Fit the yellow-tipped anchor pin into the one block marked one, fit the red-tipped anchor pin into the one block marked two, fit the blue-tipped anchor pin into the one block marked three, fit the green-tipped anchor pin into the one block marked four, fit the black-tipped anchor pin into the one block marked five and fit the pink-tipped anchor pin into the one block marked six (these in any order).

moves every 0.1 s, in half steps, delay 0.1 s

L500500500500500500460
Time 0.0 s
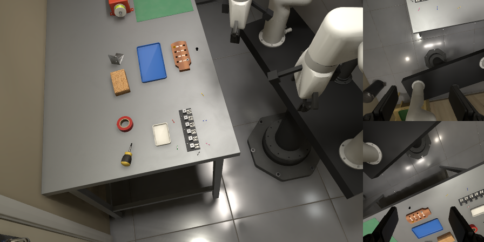C563 R533703440502600497473498404089e586651533 L567684361496600504500496600089e668652338

L487512505500500504460
L466532510499498514460
L444552518498498522460
L430558523500498528462
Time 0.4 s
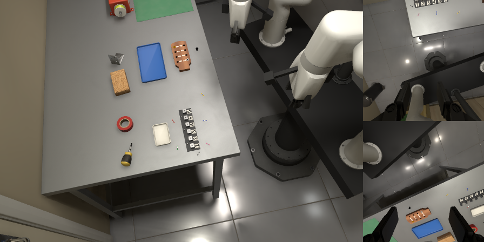C563 R533703440502600497473498404089e586651533 L563688363491600503499497600040e668652338

L421562527499498531500
L418562526499498531500
L415562528499498531500
L415560528499498531500
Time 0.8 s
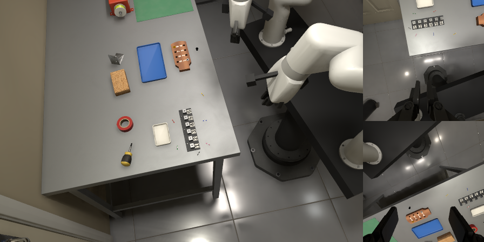C563 R533703440502600497473498404089e586651533 L546700368472596502498497600012e667651339

L416560530497498531500
L416560527498498533500
L418562526498496533500
L420564525500496532500
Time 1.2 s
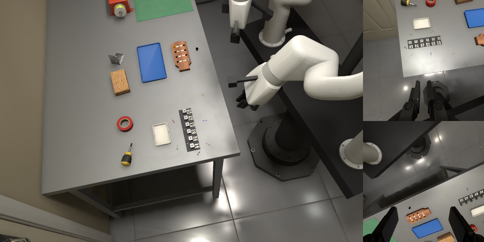C563 R533703440502600497473498404089e586651533 L529712373453588500497499600012e660649344

L422568528497498531500
L425570522498498533500
L435568523497498531500
L455562521500498525500
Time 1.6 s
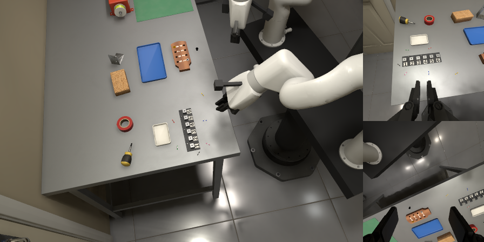C563 R533703440502600497473498404089e586651533 L513726378435576497494500600012e646647352

L464550518501500522500
L469552511499500519500
L474558508496498518500
L479556507497498520500
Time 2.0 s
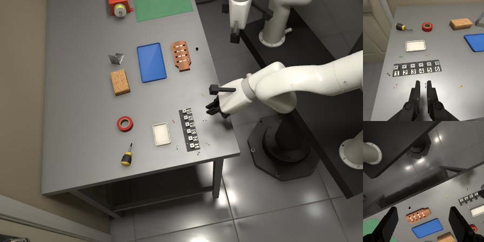C563 R533703440502600497473498404089e586651533 L506737381425566495494499600012e631649355

L481556506497498520500
L484558504497498520500
L491558505497498520500
L498540504497498515500
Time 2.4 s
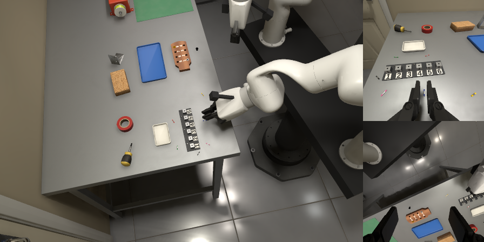C563 R533703440502600497473498404089e586651533 L503749382417555494493500600012e621652358

hold
L501500502500498504500
hold
hold
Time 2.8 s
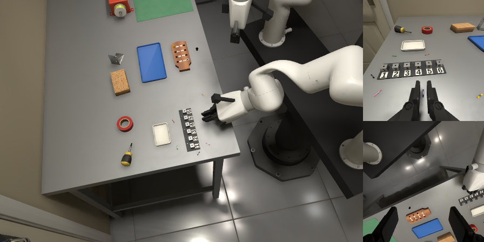C563 R533703440502600497473498404089e586651533 L502753383414550493492500600012e618653359

hold
hold
L500508500
L502518499
L502522499499500498500
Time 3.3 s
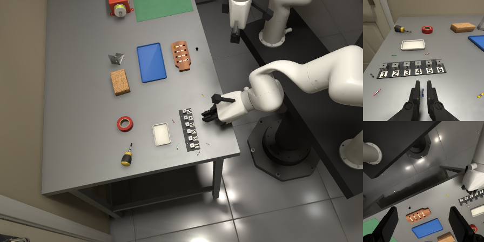C563 R533703440502600497473498404089e586651533 L502754383414550493492500600012e618653359

L502514499
hold
L500504500
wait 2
L500504500500500500494
L500504500500500500494
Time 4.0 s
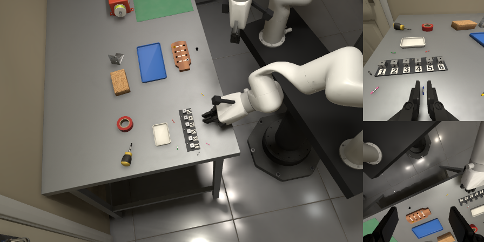C563 R533703440502600497473498404089e586651533 L503756383414550493491500600012e617654359

L500504500500500500494
L501504497500498500495
hold
L502504499499500498500
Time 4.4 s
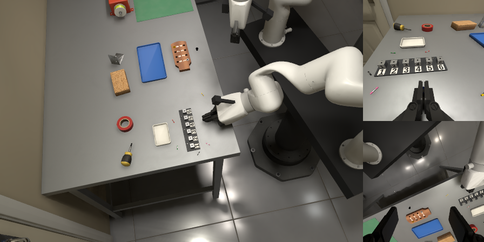C563 R533703440502600497473498404089e586651533 L503756383413550492491500600002e616654359

hold
hold
L500496500494508497500
L500490500485516495500
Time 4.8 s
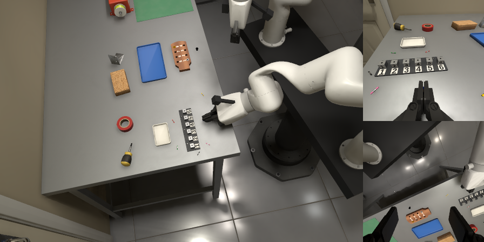C563 R533703440502600497473498404089e586651533 L502756383414550492491501600002e616654359

L498482501479522491500
L497478502474524492500
L495478499474526492500
L494480501474528492500
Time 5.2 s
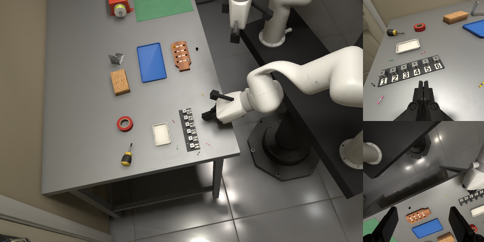C563 R533703440502600497473498404089e586651533 L502752383416554497507517598002e618653358

L493480499474528492500
L493484499474528492500
L492486498474528492500
L492486498474526492500
